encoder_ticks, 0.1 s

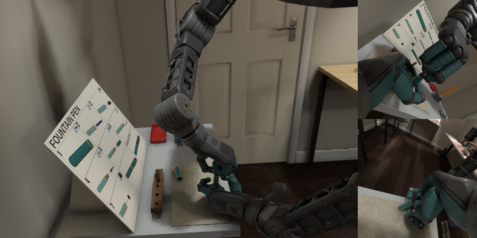R joints 39 14 -93 85 76 -79 -91, 215 10 75, 1 -14 -99, -97 26 -5, 1, tips 18 34 106, 19 55 108, 6 44 63, -10 42 56. L joints -19 12 -40 60 -3 52 89, 220 -15 51, 16 -99 0, -99 -16 1, 15, tips 17 -26 106, 17 -68 108, 6 -43 74, -10 -40 66. Torso joints 575. Base. Camera 309 643 559, 0 -90 -44, -100 3 -6
2493,2208,988,3016,2911,1145,1015,1,18,34,106,19,55,108,6,44,63,-10,42,56,1827,2189,1592,2731,2018,2644,3057,15,17,-26,106,17,-68,108,6,-43,74,-10,-40,66,575,0,0,2048

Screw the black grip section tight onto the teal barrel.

2465,2274,1029,3058,2929,1210,1011,1,18,40,103,20,49,105,6,44,63,-10,42,56,1830,2186,1592,2729,2019,2642,3057,15,17,-26,106,17,-68,108,6,-43,75,-10,-40,66,575,0,0,2048
